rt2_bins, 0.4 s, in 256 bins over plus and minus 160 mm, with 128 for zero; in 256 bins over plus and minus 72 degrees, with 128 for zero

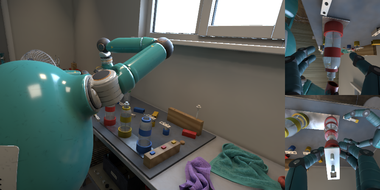R 392 -157 242, 20 -12 -97, 57 82 2, 28, tips 0 -25 145, 12 21 147, -12 19 147. L 426 -102 134, -48 -69 -54, 82 -57 -1, 80, tips 0 49 145, 12 -48 147, -12 -48 147. Base. Camera -514 -393 510, 95 6 -31, 9 -99 8

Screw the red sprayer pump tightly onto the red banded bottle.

0 127 128 127 128 128 128 228 128 134 126 128 124 126 128 124 127 128 128 128 128 128 128 93 128 128 128 128 128 128 128 128 128 128 128 128
